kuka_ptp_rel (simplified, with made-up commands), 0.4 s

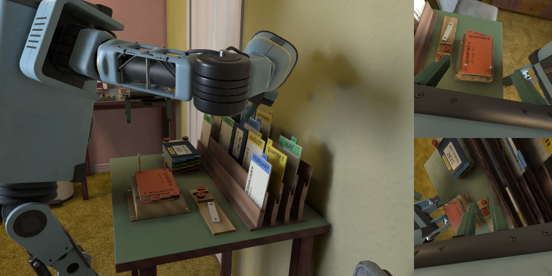R joints 79 73 -59 100 -68 85 -21, 433 -362 249, -1 50 -87, 71 -61 -36, 24. L joints 87 13 -85 112 -84 54 -29, 256 -144 225, -38 -64 -67, -86 51 0, 110. Torso joints 487. Base. Camera -246 -952 470, 64 70 -31, 74 -67 2

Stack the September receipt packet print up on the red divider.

R: PTP_REL {A1 10.22, A2 -11.29, A3 -4.04, A4 -6.30, A5 -13.82, A6 9.04, A7 -2.37}
L: PTP_REL {A1 0.13, A2 -0.04, A3 0.05, A4 0.06, A5 -0.04, A6 0.04, A7 0.14}
